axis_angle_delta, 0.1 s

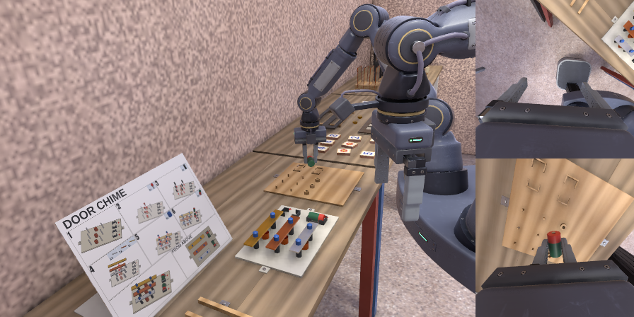R 359 -468 95, 0 -1 -100, -100 4 0, 25. L 350 302 359, 0 0 -100, 0 -100 0, 110. Base. Camera 561 829 651, 5 -92 -38, -100 -1 -9

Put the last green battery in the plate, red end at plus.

right position: 1.5 3.2 0.1; rotation: 0.06 0.00 1.00 9.3; gripper: 0.0
left position: 0.0 0.0 0.0
base: 0.0 0.0 0.0
